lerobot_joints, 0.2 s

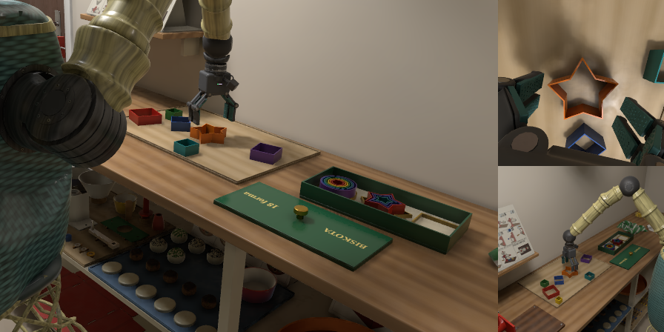R joints 140 0 16 100 -14 -42 142, 755 -80 67, 0 1 -100, -87 49 0, 108. Torso joints 566. Base. Camera -546 -835 533, 84 40 -37, 46 -88 9
{"j1.pos": 140.1, "j2.pos": -0.2, "j3.pos": 15.7, "j4.pos": 99.8, "j5.pos": -14.2, "j6.pos": -42.0, "j7.pos": 142.2, "grip.pos": 96, "t1.pos": 566.3, "forward.pos": 0.0, "left.pos": 0.0, "turn_left.pos": 0.0}

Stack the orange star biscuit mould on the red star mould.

{"j1.pos": 138.9, "j2.pos": -0.5, "j3.pos": 15.3, "j4.pos": 99.8, "j5.pos": -14.1, "j6.pos": -40.8, "j7.pos": 142.1, "grip.pos": 96, "t1.pos": 566.1, "forward.pos": 0.2, "left.pos": 0.1, "turn_left.pos": 0.0}
